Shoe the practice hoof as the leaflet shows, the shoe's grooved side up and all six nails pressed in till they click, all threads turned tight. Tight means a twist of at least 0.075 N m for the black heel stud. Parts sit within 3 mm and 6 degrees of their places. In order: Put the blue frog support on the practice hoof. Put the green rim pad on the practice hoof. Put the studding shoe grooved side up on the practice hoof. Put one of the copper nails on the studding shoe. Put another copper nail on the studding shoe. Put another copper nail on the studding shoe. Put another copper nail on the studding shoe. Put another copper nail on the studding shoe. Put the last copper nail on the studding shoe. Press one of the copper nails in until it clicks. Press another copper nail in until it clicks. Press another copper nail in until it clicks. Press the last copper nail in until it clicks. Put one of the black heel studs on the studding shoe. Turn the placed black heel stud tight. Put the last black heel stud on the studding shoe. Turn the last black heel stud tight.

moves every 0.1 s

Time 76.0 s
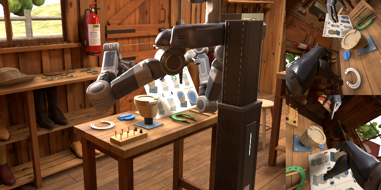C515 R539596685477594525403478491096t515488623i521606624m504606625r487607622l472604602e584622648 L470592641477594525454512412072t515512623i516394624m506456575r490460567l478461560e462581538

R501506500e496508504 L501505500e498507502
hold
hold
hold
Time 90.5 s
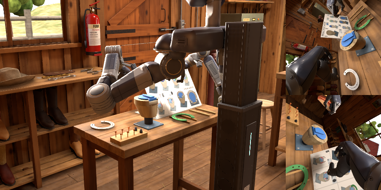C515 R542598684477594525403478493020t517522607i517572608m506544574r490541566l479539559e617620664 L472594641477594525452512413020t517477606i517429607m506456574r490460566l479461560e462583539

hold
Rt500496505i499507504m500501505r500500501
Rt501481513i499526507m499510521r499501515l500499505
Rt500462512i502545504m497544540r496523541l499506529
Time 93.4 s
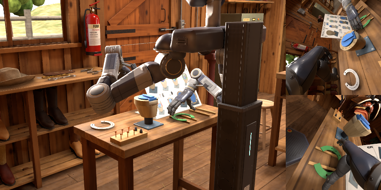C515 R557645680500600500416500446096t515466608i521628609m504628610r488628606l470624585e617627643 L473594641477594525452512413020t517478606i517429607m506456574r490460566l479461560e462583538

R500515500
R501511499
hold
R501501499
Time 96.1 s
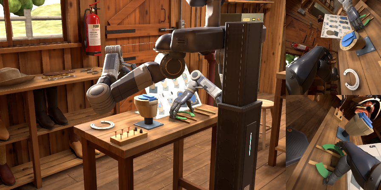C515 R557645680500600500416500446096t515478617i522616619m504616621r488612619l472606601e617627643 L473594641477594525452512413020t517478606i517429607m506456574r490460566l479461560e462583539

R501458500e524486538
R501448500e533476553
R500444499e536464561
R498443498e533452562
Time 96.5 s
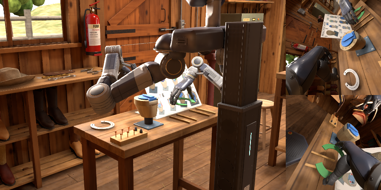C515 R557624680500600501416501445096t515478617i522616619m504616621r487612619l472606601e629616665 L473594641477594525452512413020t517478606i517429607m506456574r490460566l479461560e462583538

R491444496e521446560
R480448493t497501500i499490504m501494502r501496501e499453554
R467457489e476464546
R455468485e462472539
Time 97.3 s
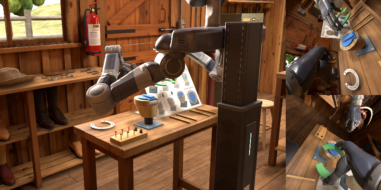C515 R524596669501600500416501446096t515477616i521615619m504615621r488611619l472606601e607587699 L473594641477594525452512413020t517478606i517429607m506456574r490460566l479461560e462583538

R449511483e454501499
R455520485e465504495
R469525490t499502501m500496501e479507494
R485524495
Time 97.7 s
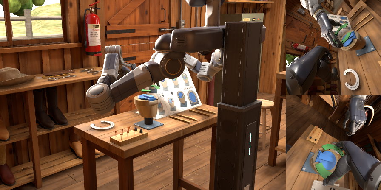C515 R505604662501600500416501446096t515477617i521615619m504615621r488611619l472606601e591588698 L472594641477594525453512413020t517478606i517429607m506456574r490460566l479461560e462583538

R496517499
R501508500
hold
hold
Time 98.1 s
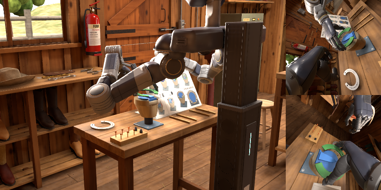C515 R504609662500600500416500446096t516476617i521615619m504615621r488611619l472606601e591590696 L473594641477594525452512413020t517478606i517429607m506456574r490460566l479461560e462583538

hold
hold
R501499500
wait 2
R501504499499500500500
R501509498497500499500
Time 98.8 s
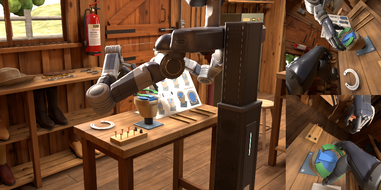C515 R504609662500600499416500446096t516476617i521615619m504615621r488611619l472606601e591591696 L472594641477594525452512413020t517478606i517429607m506456574r490460566l479461560e462583538

R501511498497500499500
R501510499
R502508500
R502507500
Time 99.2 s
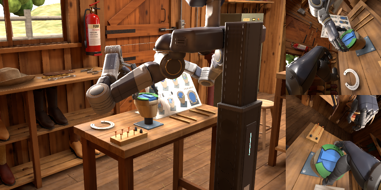C515 R504614661501600497416499446096t516476617i521615619m504615621r488611619l472606601e593594695 L472594641477594525452512413020t517478606i517429607m506456574r490460566l479461560e462583538

R501504499
hold
hold
R502500500
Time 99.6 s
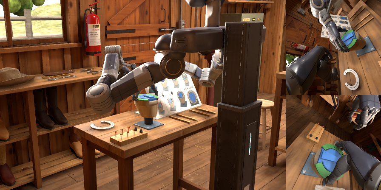C515 R504615661501600497416499446096t516477617i521615619m504615621r488611619l472606601e593595694 L472594641477594525452512413020t517478606i517429607m506456574r490460566l479461560e462583538

hold
hold
Rt499501501i499495502m500498501r500498501 L498510502498508500500
Rt500499500i500499500m500500501r500500501 L494523505495517500500
Rt501499499i500502499m500501499r500501499l500502499 L491533507493525499500
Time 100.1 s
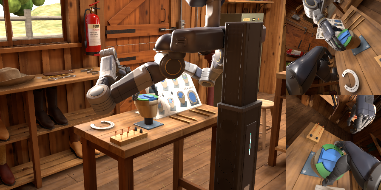C515 R504615661501600497416499446096t515475617i521616619m504616621r487612619l472606601e593595694 L470601642482595524438508422020t517478606i517428607m506456574r490460566l479461560e462584541

Rt500498498i500503498m500503497r500503498l500503498 L489540508491530499500
R501500500t501497497i500504497m500504496r500503497l500504497 L488543509491532499500
R501498500t500493495i500508493m500509493r500511492l500510492 L488543510491533499500
R501492500t499495496r500508494l499513488 L488543510491533500500e495490549
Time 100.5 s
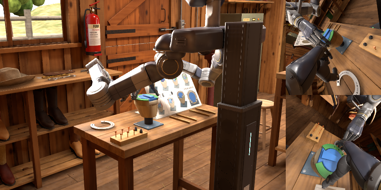C515 R504614661501600497416499446096t516470613i521622614m504623615r487619614l472612597e593594694 L465620646495599516408502461020t517478606i517428607m506456574r490460566l479461560e459585556

R501483499i500504496m500505496r500509493 L488543509491532500500e498487554
R501474499500503500500i500501499 L488540509491530500500
R502468499501506501500r500503498 L490537508492528500500
R516470506503513502500l499503497e511488508 L492531506494524500500
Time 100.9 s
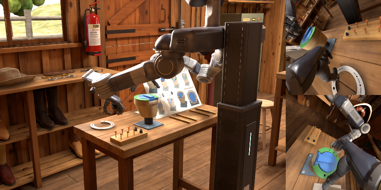C515 R505603662500600498412499452096t515468611i521625611m504626613r487625609l471618591e591589697 L461638649501600503400501505020t517478606i517428607m506456574r490460566l479461560e460580580

R534476517504520504500e534496506 L494524505495518500500
R547486524504523505500e550507498 L497513503497510501500
R552496527504522505500m500499500 L499504500499504501500
R551502526503519504500
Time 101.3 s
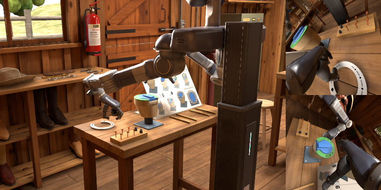C515 R525598674492600505402493484096t515468611i521625611m504625613r487625609l471621588e611592696 L459643651502600499402502519020t517478606i517428607m506456574r490460566l479461560e465578594

R546504524503517503500
R536504520503514502500
R526503514502510501500e525509483
R515502507501505500500
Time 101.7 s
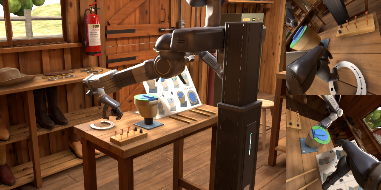C515 R539599682490599510401490503096t515468611i521625611m504625613r487625609l471621588e628600686 L459643650502600499402502519020t517478606i517428607m506456574r490460566l479461560e466578594

L501499499
hold
hold
hold
hold
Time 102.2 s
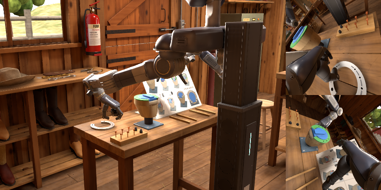C515 R539600683491599510401490503096t515468611i521625611m504625613r487625609l471621588e629600685 L459643651502600499402502519020t517478606i517428607m506456574r490460566l479461560e465578594

hold
hold
R500500499
L500499498
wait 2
L501506499500499500500
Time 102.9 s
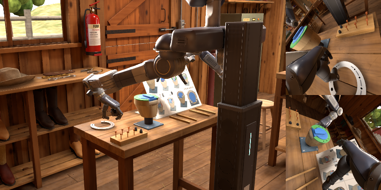C515 R539600683491599510401490503096t515468611i521625611m504625613r487625609l471621588e629600685 L459643650502600499402502519020t517478606i517428607m506456574r490460566l479461560e465578593

L500513500500498500500
L500516500501498500500
L500515500501498500500
L500513499
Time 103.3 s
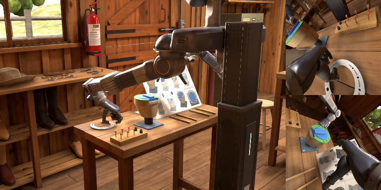C515 R539600683491599510401490503096t515468611i521625611m504625613r487625609l471621588e629600685 L458650651502600500401502516020t517478606i517428607m506456574r490460566l479461560e467581595

L501510498
L501509498
L501508499
L501504499
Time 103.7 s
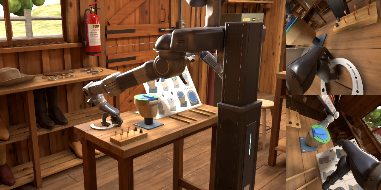C515 R539600683491599510401490503096t515468611i521625611m504625613r487625609l471621588e629600685 L458654651502600500401502515020t517478606i517429607m506456574r490460566l479461560e469582597

hold
hold
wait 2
Lt500496501i500504501
hold
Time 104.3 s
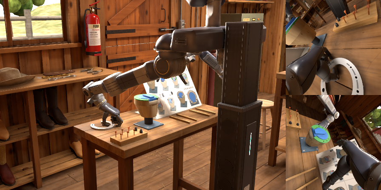C515 R539600683491599510401490503096t515468611i521625611m504625613r487625609l471621588e629600685 L458654651502600500401502516018t517477606i517430607m506456574r490460566l479461560e469582597

Li500504501
Lt500497500i500505500
hold
Lt501497500i501505500
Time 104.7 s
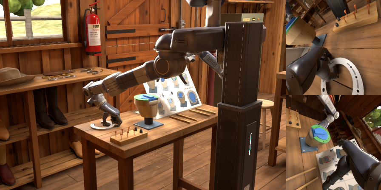C515 R539600683491599510401490503096t515468611i521625611m504625613r487625609l471621588e629600685 L458654651502600500401502516013t517474606i518435607m506456574r490460566l479461560e469582598

Li501504501
Lt501497501i501504501
Lt500497501i499499501
Lt500496500i499498500
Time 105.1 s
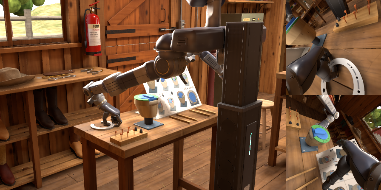C515 R539600683491599510401490503096t515468611i521625611m504625613r487625609l471621588e629600685 L459654651502600500401502516009t517471606i518437608m506456574r490460566l479461560e469582598

Lt500499500i499500500
Lt501494498i502509497m500500499r500500498l500500499
Lt502487494i503516493m500500497r500500497l501500497
Lt502482491i504520489
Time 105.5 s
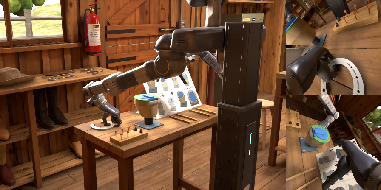C515 R539600683491599510401490503096t515468611i521625611m504625613r487625609l471621588e629600685 L459654651502600500401502516007t518470606i518438607m506456572r490460564l479461558e469582598

Lt502481490m500500497r500500497l501499497
Lt502480490i504520489m500500497r500500497l501500497
Li504520488m500500497
Lm500500497r500500497l500500498
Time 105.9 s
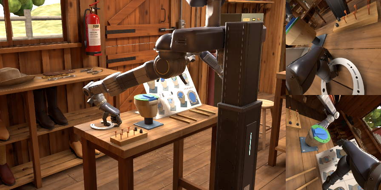C515 R539600683491599510401490503096t515468611i521625611m504625613r487625609l471621588e629600685 L459654651502600500401502516007t517469606i518438608m506456568r490460561l479461554e469582598

hold
Lm500500497r500499497l500500498
hold
Lm500500497r500499498l500499498
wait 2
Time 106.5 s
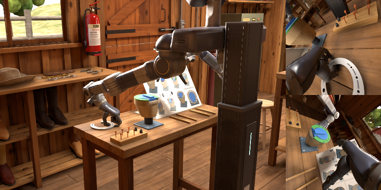C515 R539600683491599510401490503096t515468611i521625611m504625613r487625609l471621588e629600685 L459654651502600500401502516007t517469606i518438608m506456564r490459557l478459552e469582598

L500502498t502480489m500499499r499499499l500499499
L500501498
L500499498
L500496498r500498499
L500493498
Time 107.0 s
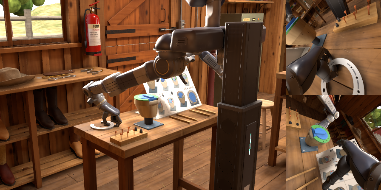C515 R539600683491599510401490503096t515468611i521625611m504625613r487625609l471621588e629600685 L458653651502600500401502516008t517469607i518438608m506455563r490458556l478459551e469582597

L501491498
L501490498
L501489499
L501489499
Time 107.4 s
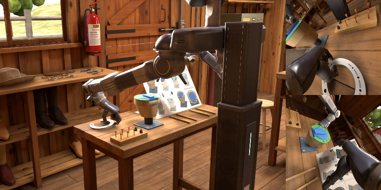C515 R539600683491599510401490503096t515468611i521625611m504625613r487625609l471621588e629600685 L458650651502600500401502516008t518470608i518439608m506455563r490457556l478459551e468581595

L501489499
L501490499
L501490499500500501500
L501492499e498494500
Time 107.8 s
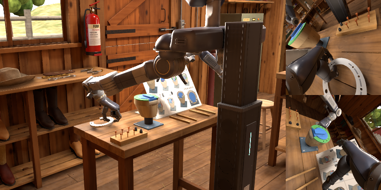C515 R539600683491599510401490503096t515468611i521625611m504625613r487625609l471621588e629600685 L459646651502600500401502516008t519470608i518439608m506455563r490457556l478459551e466580594

L501495499e499495501
Le500498502
hold
hold
hold
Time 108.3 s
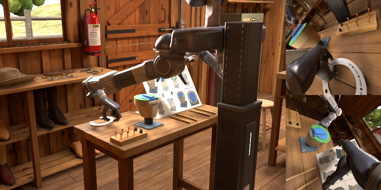C515 R539600683491599510401490503096t515468611i521625611m504625613r487625609l471621588e629600685 L459646651502600500401502516008t519470608i518439608m506455563r490457556l478459551e466579593

L501489499500497501500t500479486i504519488
L501479499500494501500
L500476498500488501500
L500478498500482501500
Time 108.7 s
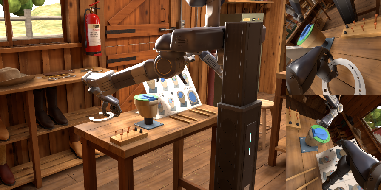C515 R539600683491599510401490503096t515468611i521625611m504625613r487625609l471621588e629600685 L458638651501600500400501501008t518470608i518439608m506455563r490457556l478459551e463578588

L500479499500477500500e489500475
L501478499500475500500e490501472
L501477499499474500500e492502472
L501477499499473500500e494502473
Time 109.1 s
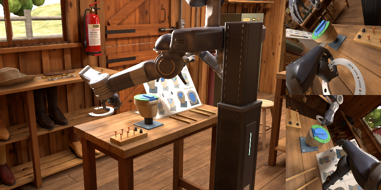C515 R539600683491599510401490503096t515468611i521625611m504625613r487625609l471621588e629600685 L458629651502600500407502464007t518470608i518439608m506455563r490457556l478459551e459579575

L501477499499473500500e495501473
L501477499500473500500e496501474
L501477499500473500500e497500475
L501477499499473500500e497497478
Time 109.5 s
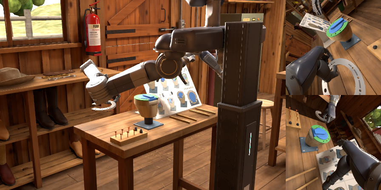C515 R539600683491599510401490503096t515468611i521625611m504625613r487625609l471621588e629600685 L458619651503600500430502429007t518469608i518439608m506455563r490457556l478459551e457580563

L501477499499474500500e497495481
L501477499499474500500e497492483
L503478500498473500500
L505481501498473500500
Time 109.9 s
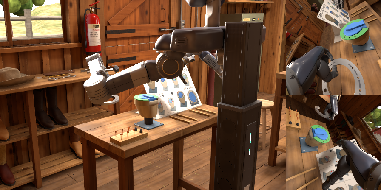C515 R539600682491599510401490503096t515468611i521625611m504625613r487625609l471621588e629600685 L459610651503600500464501407007t518469608i518439608m506455563r490457556l478459551e457577554

L507484502499473500500
L509486503499473500500e497489494
L512489503499473500500e496486498
L514493505498474499500e496487505
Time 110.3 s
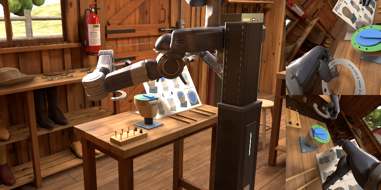C515 R539600682491599510401490503096t515468611i521625611m504625613r487625609l471621588e629600685 L463606652503600500505500400007t518469608i518439608m506455563r490457556l478459551e456573551

L517496506498473499500e496489512
L520498507498473499500e497491520
L520499507498473499500e497491524
L520500508498473499500e499492532
